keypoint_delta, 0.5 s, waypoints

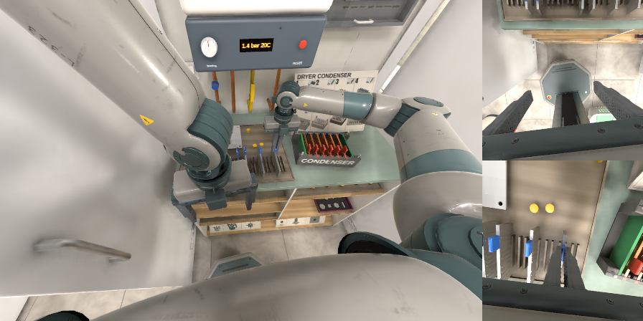R 153 550 486, 0 100 0, 100 0 9, 6. L -50 400 145, 0 100 0, 97 0 22, 128. Camera 633, 0 80 60, 100 0 0

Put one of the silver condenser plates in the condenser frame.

R528393506504499501493499499 L500500500500500500500500500
